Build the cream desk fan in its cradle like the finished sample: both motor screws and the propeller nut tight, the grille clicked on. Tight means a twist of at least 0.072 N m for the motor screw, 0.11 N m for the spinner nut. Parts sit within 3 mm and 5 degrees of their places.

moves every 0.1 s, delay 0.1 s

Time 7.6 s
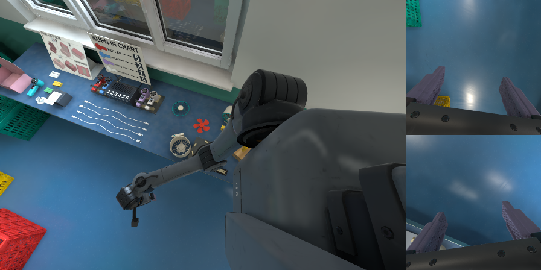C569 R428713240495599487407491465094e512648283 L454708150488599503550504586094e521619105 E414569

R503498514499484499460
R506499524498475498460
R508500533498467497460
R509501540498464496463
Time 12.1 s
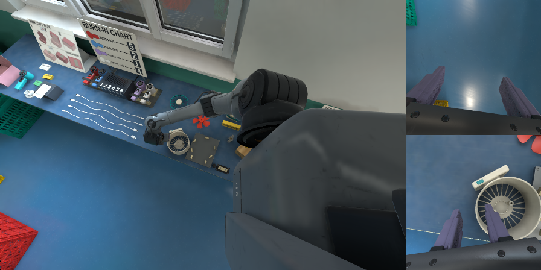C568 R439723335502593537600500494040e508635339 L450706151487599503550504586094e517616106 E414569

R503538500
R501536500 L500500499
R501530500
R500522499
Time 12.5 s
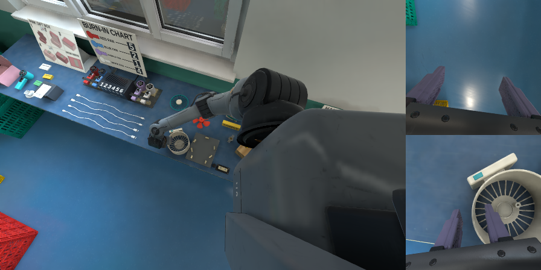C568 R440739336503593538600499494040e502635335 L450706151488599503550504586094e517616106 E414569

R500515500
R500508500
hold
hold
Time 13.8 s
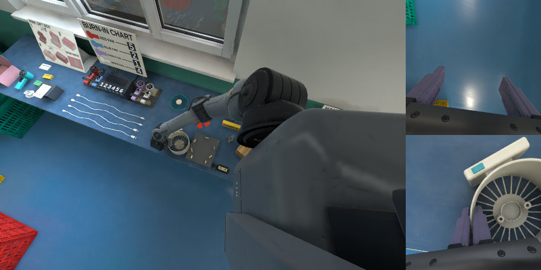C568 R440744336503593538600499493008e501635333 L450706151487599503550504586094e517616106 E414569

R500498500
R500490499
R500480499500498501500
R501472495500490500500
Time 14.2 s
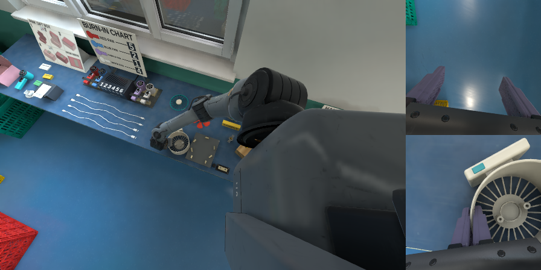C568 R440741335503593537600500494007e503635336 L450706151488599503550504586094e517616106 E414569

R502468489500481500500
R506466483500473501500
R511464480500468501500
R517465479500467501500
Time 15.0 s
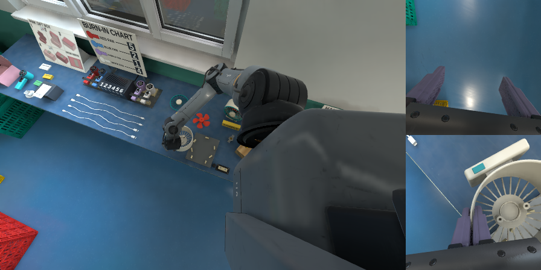C568 R453714320471593524571503571007e518614364 L450706151488599503550503586094e517616106 E414569

R542496482498466501500
R543503485498466501500
R543508489499466501500
R543513491499466501500
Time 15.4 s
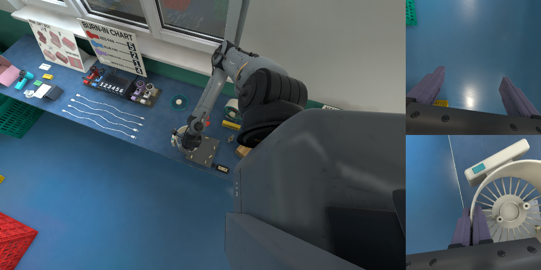C568 R471713312463593504525506597007e524603372 L450706151488599503550503586094e517616106 E414569

R543516493498466500500
R543518497499467500500
R542518499499467500500
R540519501499466500500
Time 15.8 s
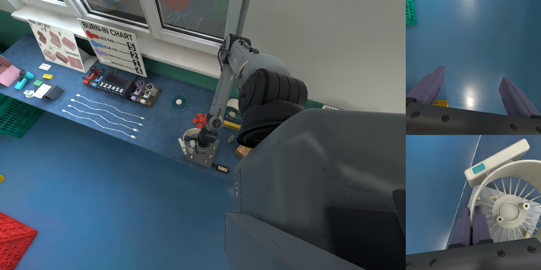C568 R491721310467593483474509596007e529600374 L450706151488599503550503586094e517616106 E414569

R536518504499467500500
R532515506499470499500
R526512507499474499500
R517510506500482500500
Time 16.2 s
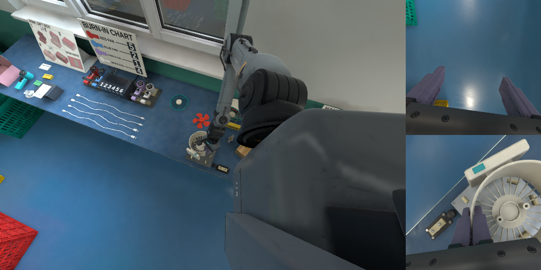C568 R506728311480592467432512573007e529599374 L450706151488599503550504586094e517616106 E414569

R510507503500489500500
R504503501500495500500
R500501501
hold
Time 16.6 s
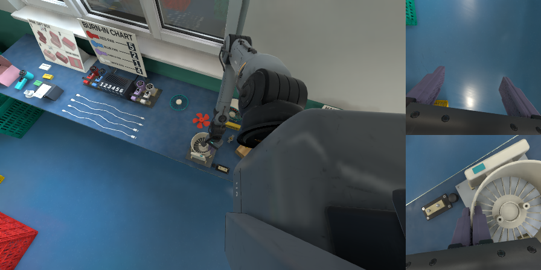C568 R510731313486592464422512562007e529600374 L450706151487599503550504586094e517616106 E414569

hold
hold
R499501498500500501500
R499502497500500502500
R499504498
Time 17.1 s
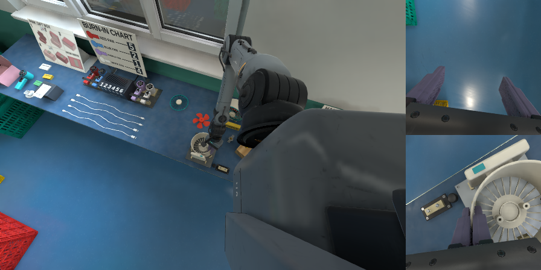C568 R510731312485592464422511562007e529601374 L450706151488599503550504586094e517616106 E414569

R500505500
R499505500
R499505500
R500505500
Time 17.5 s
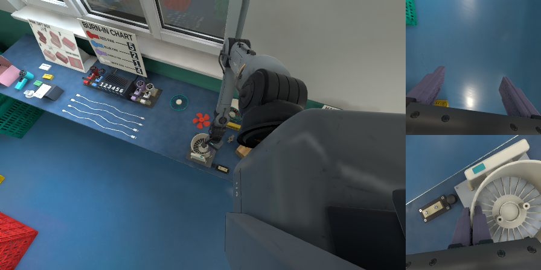C568 R510734311485592464422511562007e528603373 L450706151488599503550504586094e517616106 E414569

R499504501
R498504502500499501500
R498505501501500502500
R500505500502500503500
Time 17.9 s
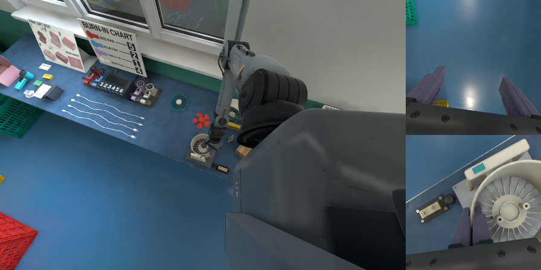C568 R509736312484592464422510561007e528605372 L450706151487599503550504586094e517616106 E414569

R501505500502500503500
R501505500502500503500
R501504500502500503500
R501504500502500503500
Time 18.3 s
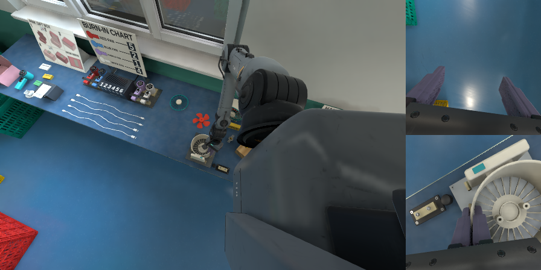C568 R510738312481592467422505562007e529607370 L450706151488599503550504586094e517616106 E414569

R501504499502500503500
R501505499502500503500
R501505499502500503500
R501504499501500503500
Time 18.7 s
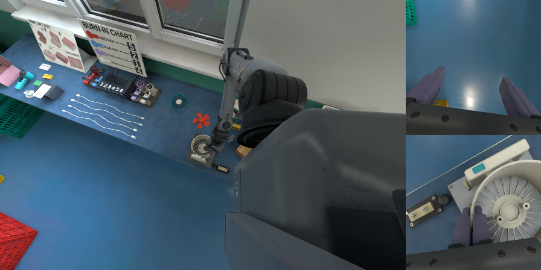C568 R510741311477593470422500562007e530610369 L450706151488599503550504586094e517616106 E414569

R501502499
hold
hold
R500500500500500500540
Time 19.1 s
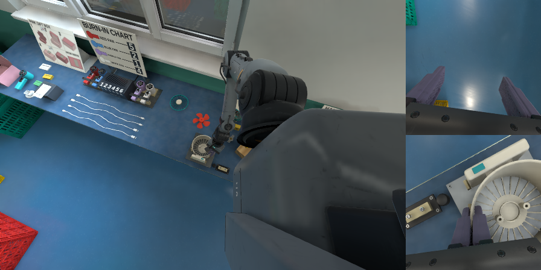C568 R510741311475592471421498562007e530611368 L450706151487599503550504586094e517616106 E414569

R500500500500500500540
R500500500499500500540
R500500500499500500540
R500500500500500500531
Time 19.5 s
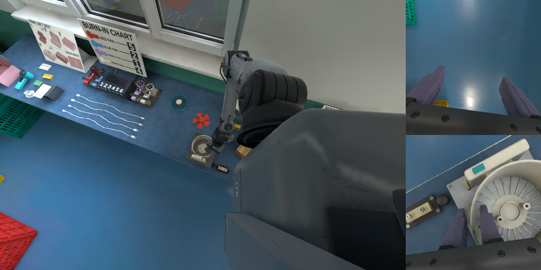C568 R510742311475592471421498562038e530611368 L450706151487599503550504586094e517616106 E414569

R500500500
hold
hold
R500498500
R500489500
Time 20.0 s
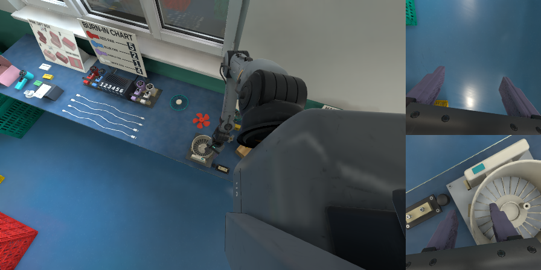C568 R510741311475592471421498562055e530611368 L450706151488599503550504586094e517616106 E414569

R501478501
R504469504501500499500
R511468510503500497500
R529477524507500494500
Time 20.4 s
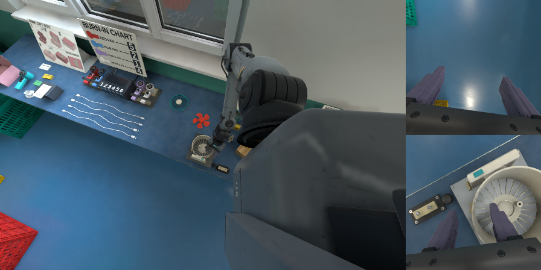C568 R512731312476593472422498562055e532600374 L450706151487599503550503586094e517616106 E414569

R546489538510500491500
R555498544511500490500
R553505543511500490500
R547512538511500491500
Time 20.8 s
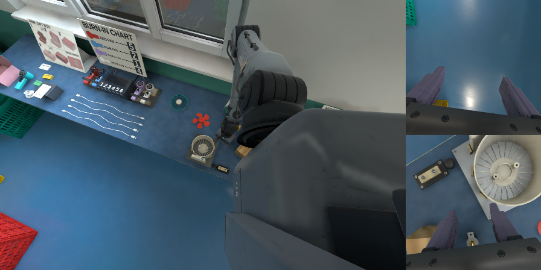C568 R532727329489598487421499562055e536592377 L450706151488599503550503586094e517616106 E414569

R538517531509500493500
R526518521507500494500
R514515512505500496500
R505508505
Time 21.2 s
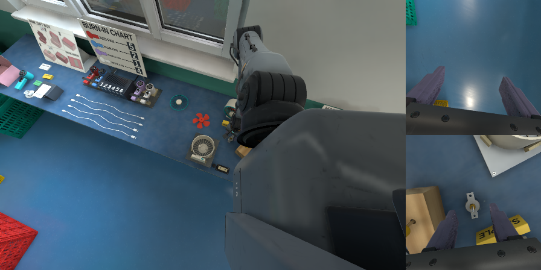C568 R546734341499600499421500562055e537596376 L450706151488599503550504586094e517616106 E414569

R502502501501500499500
hold
R499500500
R499503500
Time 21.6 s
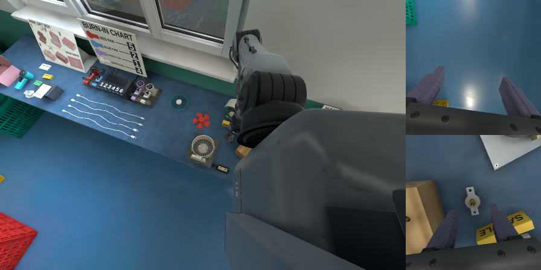C568 R547735341500600500421500562055e537597375 L450706151487599503550504586094e517616106 E414569

R500511500
R500520499e495518492
R501527498
R500528498499500500500
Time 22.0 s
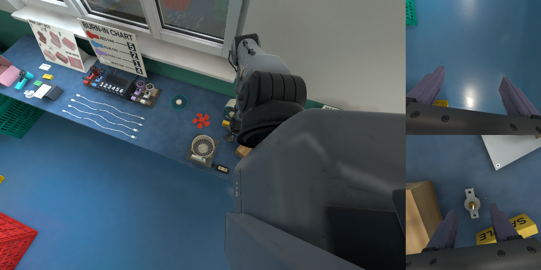C568 R547741341500600500421500562055e536604372 L450706151488599503550504586094e517616106 E414569

R501522499
R500514500
R500507500
hold
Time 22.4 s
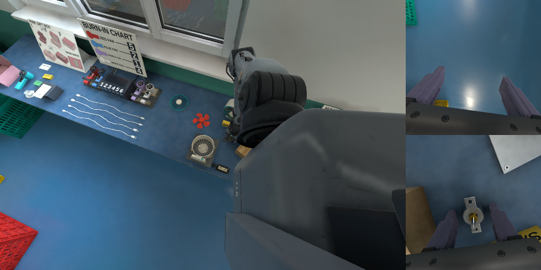C569 R548754338500600499422500562055e536613366 L450710148488599503551504586094e517620103 E414569

hold
R500500500500500500460
R500500500500500500460
R500500500500500500460
hold
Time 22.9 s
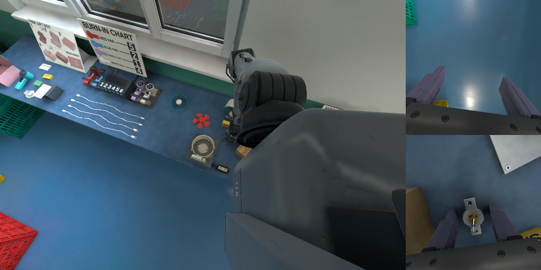C569 R548754338500600499422500562048e536613365 L450710148488599503551504586094e517620103 E414569

R500500500500500500460
R500500500500500500466
hold
R499493500500501500500
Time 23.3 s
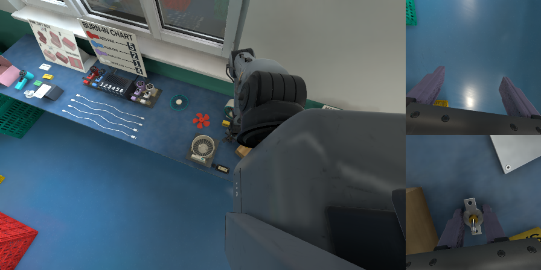C569 R548754338500600499422500562033e536613366 L450710148488599503551504586094e517620103 E414569

R497483499500504500500
R488473497500513500500
R477464492500523500500
R465461488500529500500
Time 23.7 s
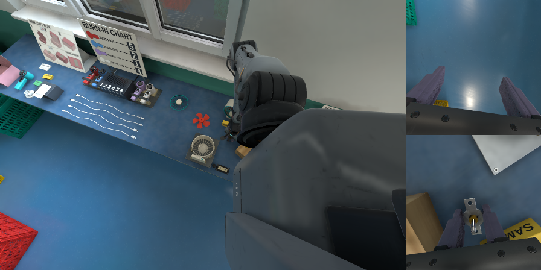C569 R543742336500600500435500576033e537604371 L450710148488599503551503586094e517619103 E414569

R457464486500532500500
R452470483500533500500
R448476482500533500500
R446485481499534500500
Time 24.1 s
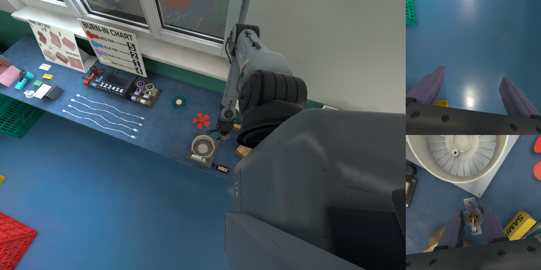C569 R522729329500600500480500598033e534596374 L450710148488599503551504586094e517620103 E414569

R446494481499535500500
R453507483500533500500
R463522487500529500500
R477532492500520500500e484531484
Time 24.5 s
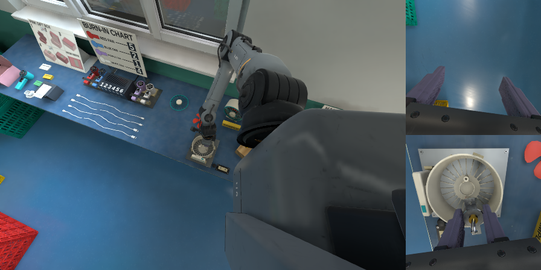C569 R502732322499600499528501596033e527606370 L450710148487599503551504586094e517620103 E414569

R491535496500509500500
R498531500
R501524500
R500514500
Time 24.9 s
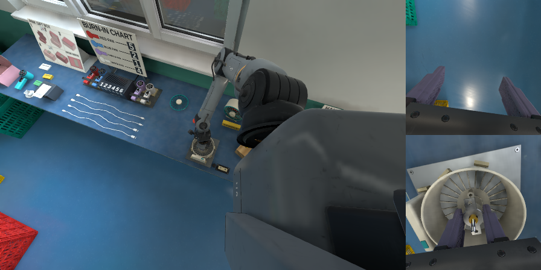C568 R498742324500600499535501594033e522612367 L450706151487599503550504586094e517616106 E414569

hold
hold
hold
R500500500
R500501501
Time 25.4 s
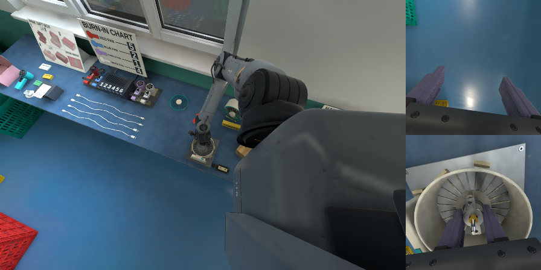C568 R498743324499600499535501594033e522613366 L450706151487599503550504586094e517616106 E414569

R500502501
R500503500
R500504500
R500504500
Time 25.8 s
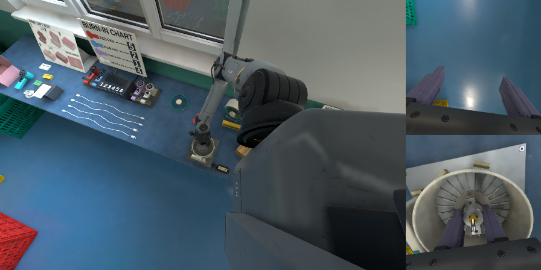C568 R498744324499600499535501594033e522613366 L450706151488599503550504586094e517616106 E414569

R500504500
R500504500
R500504500
R500504500
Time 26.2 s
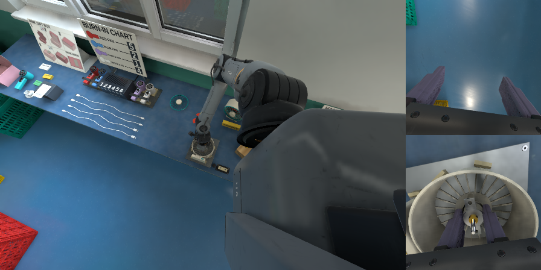C568 R498746324499600499535501594033e522615365 L450706151487599503550504586094e517616106 E414569

R500503500
hold
hold
R500501500500500500516
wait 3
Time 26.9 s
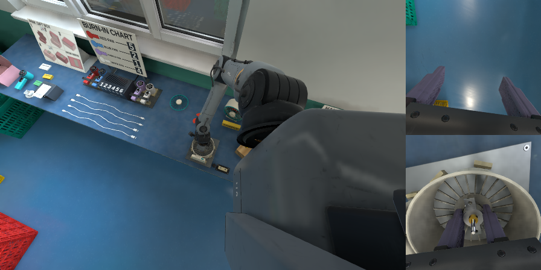C568 R498747324500600500535501594033e522615364 L450706151488599503550504586094e517616106 E414569

hold
hold
R500498500
R500489500
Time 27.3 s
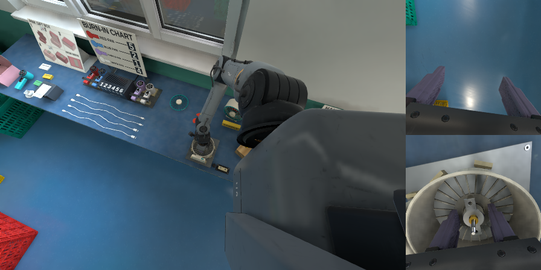C568 R498747324500600499535501594049e522615365 L450706151487599503550504586094e517616106 E414569

R500478500
R500467501
R503461498
R515462485
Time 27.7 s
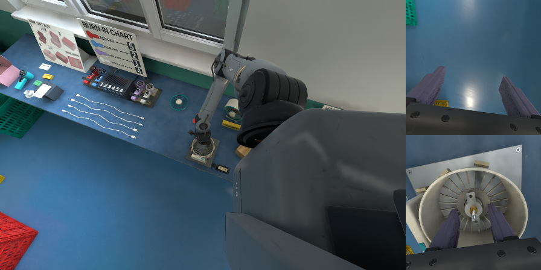C568 R499736324499600500535501594049e524606370 L450706151487599503550503586094e517616106 E414569

R528469471
R539485460
R545500455
R547512453
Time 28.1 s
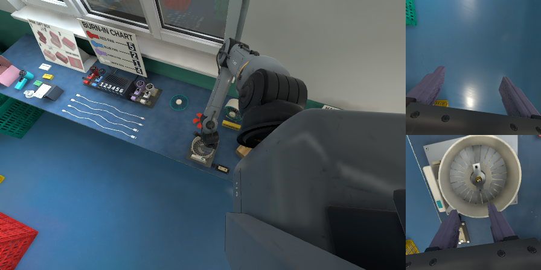C568 R512725311499600500535501594049e528607370 L450706151488599503550503586094e517616106 E414569

R544519456
R537523463e504533476
R530524470
R520521480500500500500
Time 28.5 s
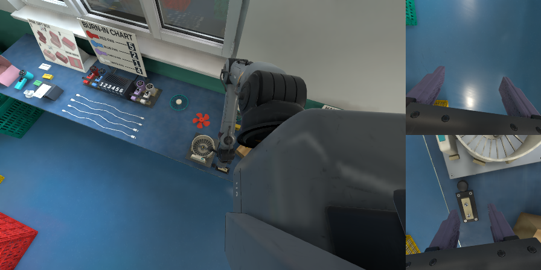C568 R530734293500600500535500594049e531621360 L450706151488599503550504586094e517616106 E414569

R513515488
R504508495
hold
R500500500
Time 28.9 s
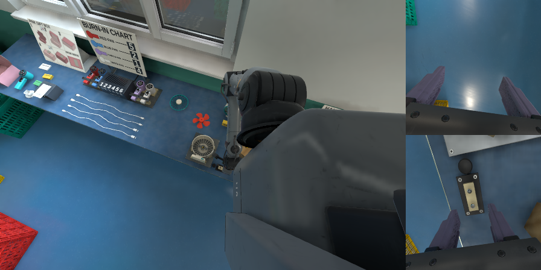C568 R534740288500600500535500594049e531625357 L450706151487599503550504586094e517616106 E414569

hold
R501502500500500499475
R501511500
R500519500
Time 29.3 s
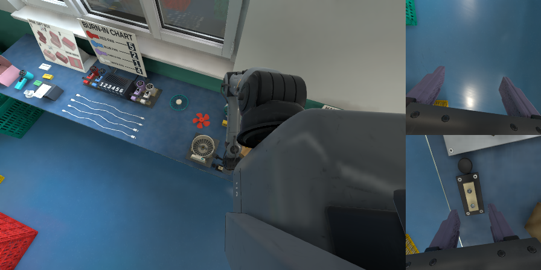C568 R534742288501600500535500594049e531626356 L450706151487599503550504586094e517616106 E414569

R500520499
R500516499
R500508500
R500502501
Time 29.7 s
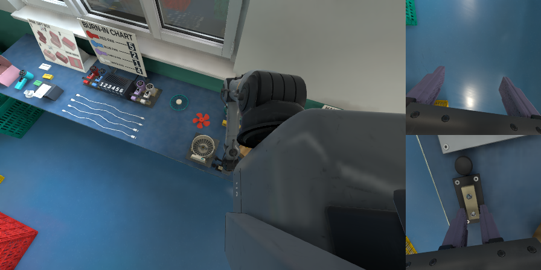C568 R535748288501600500535500594024e531629352 L450706151488599503550504586094e517616106 E414569

hold
hold
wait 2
R500500500501500500476
hold
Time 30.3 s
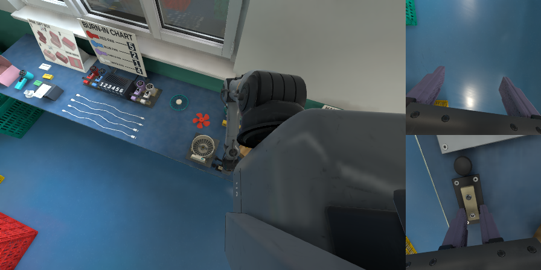C568 R535748288501600500535500594024e531629352 L450706151487599503550504586094e517616106 E414569

hold
hold
hold
hold
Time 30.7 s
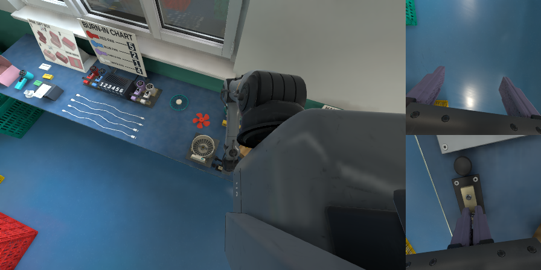C568 R535748288501600500535499594008e531629352 L450706151488599503550504586094e517616106 E414569

R500498500
R500489500
R498480502
R491476510
R482475520
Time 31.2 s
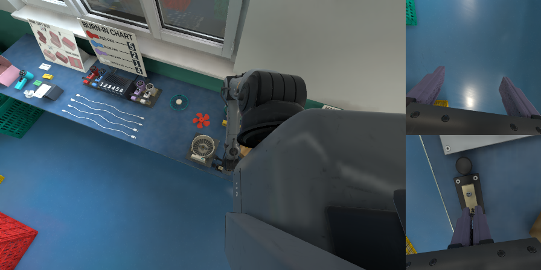C568 R534742289501600500535499594008e531625357 L450706151488599503550504586094e517616106 E414569

R473472531
R466470538499500500500
R463470542
R461475543
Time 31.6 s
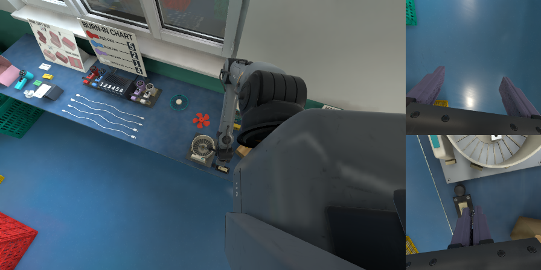C568 R521730303500600500535500594008e529610369 L450706151487599503550503586094e517616106 E414569

R461488544
R465503540
R478521525
R492533509
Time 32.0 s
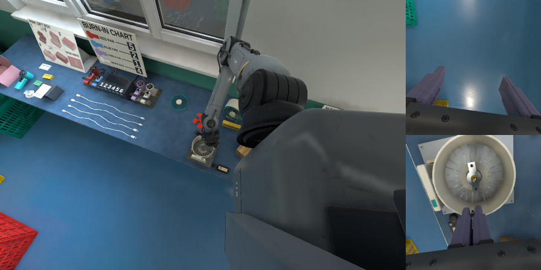C568 R505727321500600500535500594008e526604372 L450706151487599503550503586094e517616106 E414569

R499531500
R500521499
R500510501
hold
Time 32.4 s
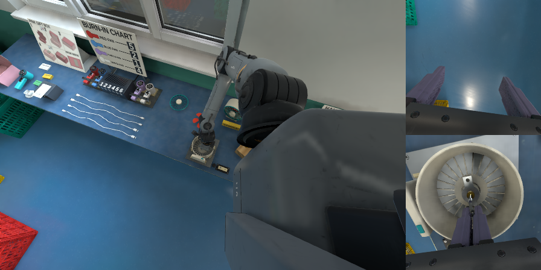C568 R504738322501600500535500594008e525610368 L450706151487599503550504586094e517616106 E414569

hold
hold
R500502500
R500504500
R501505500
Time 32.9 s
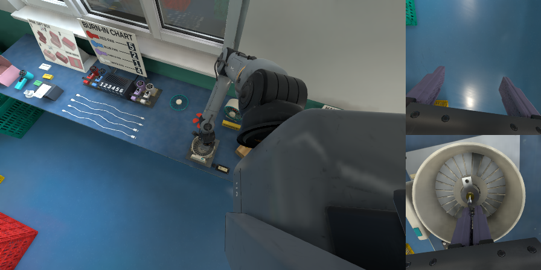C568 R504739322501600500535500594008e525611368 L450706151487599503550504586094e517616106 E414569

R500505500
R500505500
R500505499
R500504500
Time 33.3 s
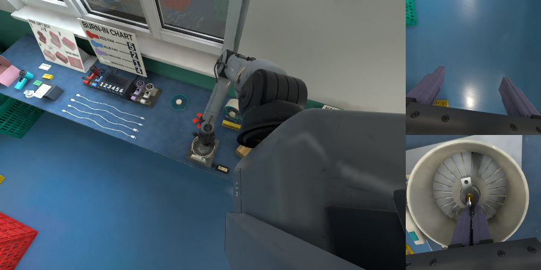C568 R505742322501600500535500594008e525612367 L450706151487599503550504586094e517616106 E414569

R500504500
R500504500
hold
R500500500
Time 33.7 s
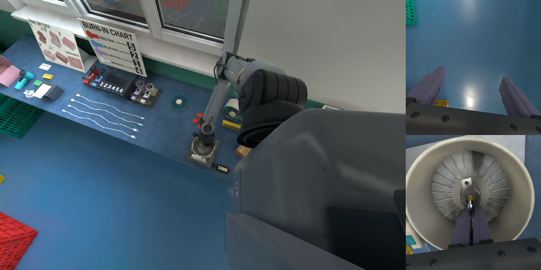C568 R505743322501600500535500594008e525613367 L450706151487599503550504586094e517616106 E414569

hold
R500500500500500500516
hold
hold
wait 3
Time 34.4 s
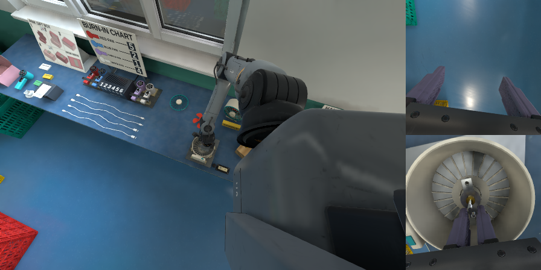C568 R505743322501600500535500594024e525613367 L450706151487599503550504586094e517616106 E414569

hold
R500494500
R500484500
R500472500
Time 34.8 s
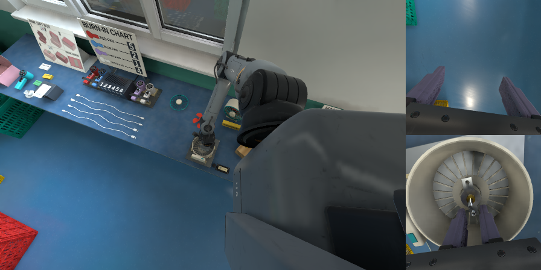C568 R505740322500600500535500594024e525611368 L450706151488599503550504586094e517616106 E414569

R500464499
R510467486
R525476467
R535492453e502514492
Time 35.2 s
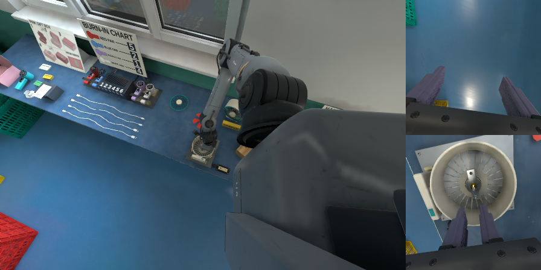C568 R509726315500600500535500594024e528605372 L450706151487599503550503586094e517616106 E414569

R537509449
R532521454
R528527462
R520525474501499500500
